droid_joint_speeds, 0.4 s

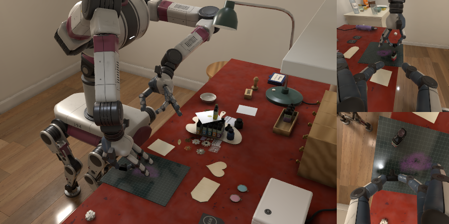R joints 154 16 -33 98 35 -44 -82, 541 -472 43, -1 18 -98, 94 33 5, 23, tips 0 -22 143, 23 88 140, 0 18 144, -23 84 142. L joints 113 8 76 106 31 21 -34, 514 -258 138, 15 -89 -42, -99 -14 -7, 39, tips 0 29 145, 23 -102 129, 0 -28 147, -23 -102 129. Torso joints 88. Camera 1075 -1090 778, -42 72 -55, 86 51 0

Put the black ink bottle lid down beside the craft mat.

[0.07, -0.03, -0.07, -0.03, -0.04, -0.12, 0.03, 0.94, 0.000, -0.004, 0.002, 0.000, -0.003, 0.002, 0.000, 0.000, 0.000, 0.000, -0.004, 0.002, -0.01, 0.00, 0.00, 0.00, 0.00, 0.00, 0.00, 0.69, 0.000, 0.000, 0.000, 0.000, 0.000, 0.000, 0.000, 0.000, 0.000, 0.000, 0.000, 0.000, 0.001]
